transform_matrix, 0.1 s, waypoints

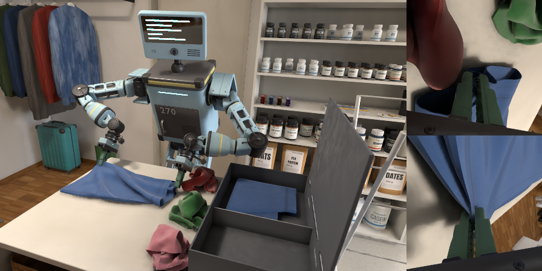R 421 -274 843, 61 -4 -79, 79 -6 62, 4. L 460 171 841, 61 -4 -79, 79 -5 61, 7. Base. Camera 1412 606 1467, -89 -30 -35, -33 94 4
right matrix: 0.074 0.786 0.614 0.421 0.997 -0.061 -0.042 -0.274 0.004 0.615 -0.788 0.843; gripper: 0.004
left matrix: 0.066 0.790 0.609 0.460 0.998 -0.051 -0.041 0.171 -0.001 0.611 -0.792 0.841; gripper: 0.007
base: 0.000 0.000 0.000

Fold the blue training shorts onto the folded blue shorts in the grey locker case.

right matrix: 0.074 0.791 0.608 0.427 0.997 -0.060 -0.043 -0.275 0.002 0.609 -0.793 0.856; gripper: 0.006
left matrix: 0.065 0.792 0.608 0.472 0.998 -0.052 -0.039 0.169 0.000 0.609 -0.793 0.872; gripper: 0.004
